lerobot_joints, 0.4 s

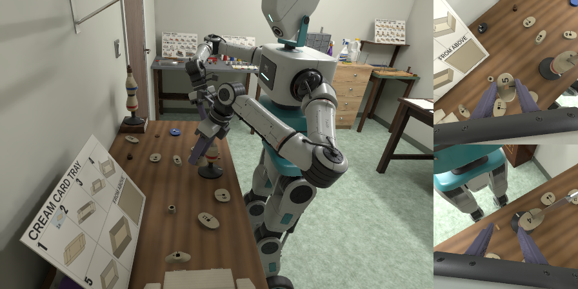R joints 98 31 -103 106 -61 70 -72, 337 -34 174, -33 28 -90, 65 76 0, 60. L joints 38 68 -27 129 -102 88 14, 422 266 203, 33 -22 -92, -57 -82 -1, 44. Torso joints 401. Base. Camera 472 1015 667, -13 -87 -48, -99 11 7
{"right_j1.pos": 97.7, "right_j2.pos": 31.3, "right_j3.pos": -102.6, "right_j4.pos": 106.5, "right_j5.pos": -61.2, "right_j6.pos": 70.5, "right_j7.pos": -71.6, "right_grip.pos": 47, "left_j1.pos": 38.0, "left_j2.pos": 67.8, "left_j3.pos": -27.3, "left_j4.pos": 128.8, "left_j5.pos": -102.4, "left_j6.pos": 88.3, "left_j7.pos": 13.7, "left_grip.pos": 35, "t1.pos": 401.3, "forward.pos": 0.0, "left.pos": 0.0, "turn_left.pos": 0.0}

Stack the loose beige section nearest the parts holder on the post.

{"right_j1.pos": 92.6, "right_j2.pos": 22.7, "right_j3.pos": -103.2, "right_j4.pos": 91.6, "right_j5.pos": -65.4, "right_j6.pos": 81.5, "right_j7.pos": -100.8, "right_grip.pos": 47, "left_j1.pos": 54.9, "left_j2.pos": 57.8, "left_j3.pos": -30.0, "left_j4.pos": 130.1, "left_j5.pos": -87.9, "left_j6.pos": 100.9, "left_j7.pos": 4.7, "left_grip.pos": 27, "t1.pos": 402.4, "forward.pos": -0.1, "left.pos": 0.0, "turn_left.pos": 0.0}
